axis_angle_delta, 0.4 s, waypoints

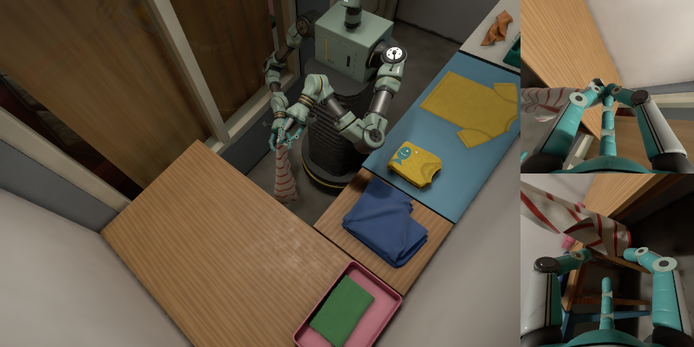R 491 -44 834, 71 63 -30, -19 -24 -95, 55, tips 0 -35 147, 31 18 147, -31 18 147. L 597 109 1184, 91 5 -41, 40 7 91, 0, tips 0 7 148, 1 -3 146, -8 -3 149. Base. Camera 1024 618 2204, -23 -42 -88, -68 72 -16

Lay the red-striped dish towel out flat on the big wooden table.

right position: 4.2 1.8 0.0; rotation: 0.99 -0.10 0.02 6.1; gripper: 5.3; thumb: 0.0 0.1 0.0; index: -0.1 -0.1 0.0; middle: 0.1 -0.1 0.0
left gripper: 4.5; thumb: 0.0 -3.1 -2.2; index: -3.1 2.0 -3.1; middle: 3.8 2.0 -3.5
base: 0.0 0.0 0.0
